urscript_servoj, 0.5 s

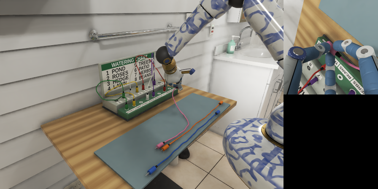R joints -6 37 16 103 -63 60 -37, 563 -9 96, 24 -61 -75, -7 76 -64, 9, tips 0 -10 146, 12 6 146, -13 6 146. Torso joints 516. Base. Camera -53 631 446, 76 -50 -42, -56 -83 -1
servoj([-0.1018, 0.6469, 0.2775, 1.8016, -1.1004, 1.0470, -0.6541])
rq_move(239)
set_thumb([0.000, -0.010, 0.146])
set_index([0.012, 0.006, 0.146])
set_middle([-0.013, 0.006, 0.146])
set_torso([0.516])
set_base([0.000, 0.000, 0.0000])

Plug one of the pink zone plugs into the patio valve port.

servoj([-0.1344, 0.7389, 0.2805, 1.6900, -1.1214, 1.0714, -0.6295])
rq_move(255)
set_thumb([0.000, -0.011, 0.146])
set_index([0.005, 0.006, 0.143])
set_middle([-0.005, 0.005, 0.143])
